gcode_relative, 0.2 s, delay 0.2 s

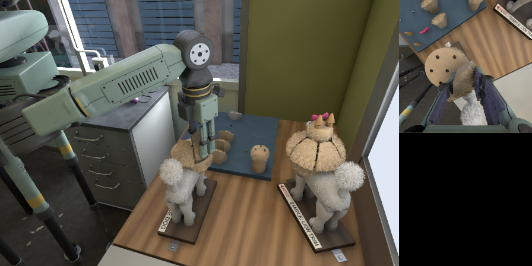R 677 -232 230, 0 0 -100, 61 -79 0, 34. Base. Camera 664 -747 631, 2 82 -57, 100 -7 -7

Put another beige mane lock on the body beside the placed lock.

G91 G1 X-0.1 Y0.0 Z-3.2 A0.0 B0.0 C0.0 S30.6
